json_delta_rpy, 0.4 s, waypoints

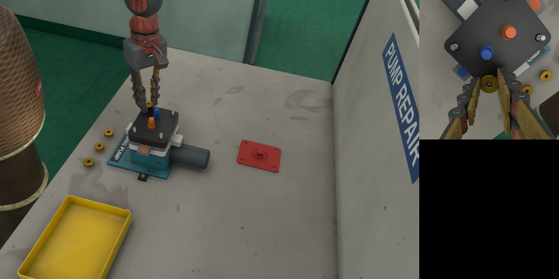R 512 -128 152, 0 0 -100, -88 -48 0, 25. Camera 525 -852 737, 16 69 -71, 99 -13 10

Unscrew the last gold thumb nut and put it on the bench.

{"arm": {"position": {"x": -0.8, "y": -0.7, "z": 0.3}, "rotation": {"roll": 0.1, "pitch": 0.1, "yaw": 33.4}, "grip": 0.30}}
